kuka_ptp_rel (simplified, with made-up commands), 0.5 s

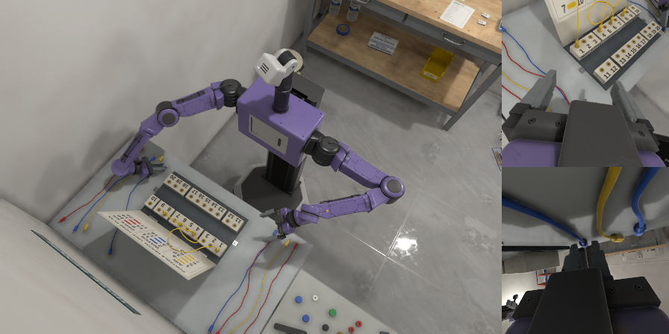R joints 94 35 24 44 29 -132 63, 448 -400 874, -69 39 -61, -50 -87 1, 22. L joints 103 97 77 138 -72 -45 1, 444 215 1056, 53 -59 -61, -75 -66 -1, 94. Torso joints 774. Base. Camera 829 405 2477, -36 -25 -90, -59 81 1

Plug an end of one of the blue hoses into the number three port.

R: PTP_REL {A1 -0.79, A2 -0.13, A3 0.14, A4 -0.86, A5 0.18, A6 0.39, A7 -0.40}
L: PTP_REL {A1 -0.02, A2 -0.28, A3 -0.01, A4 -0.17, A5 -0.10, A6 0.03, A7 0.16}
